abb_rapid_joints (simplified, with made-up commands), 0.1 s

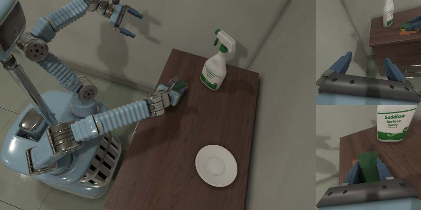R joints -34 34 6 72 26 39 126, 545 219 883, 26 83 -49, 96 -29 1, 47. L joints 56 -43 -4 110 44 61 86, 278 451 967, 89 13 -44, -6 -91 -40, 94. Torso joints 246. Camera 573 -384 1668, -9 53 -84, 96 27 7
T_ROB_R: MoveAbsJ [-34.2,34.4,5.5,72.0,25.9,39.2,125.9], v10, fine, tool0;
T_ROB_R: g_MoveTo 47.5;
T_ROB_L: MoveAbsJ [55.7,-42.8,-4.4,110.2,43.5,60.6,85.8], v10, fine, tool0;
T_ROB_L: g_MoveTo 93.9;
Set_torso [246.1];

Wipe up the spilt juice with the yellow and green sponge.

T_ROB_R: MoveAbsJ [-37.8,30.5,5.3,79.7,25.7,34.9,128.3], v400, fine, tool0;
T_ROB_R: g_MoveTo 44.2;
T_ROB_L: MoveAbsJ [55.7,-42.8,-4.4,110.1,43.5,60.7,85.8], v10, fine, tool0;
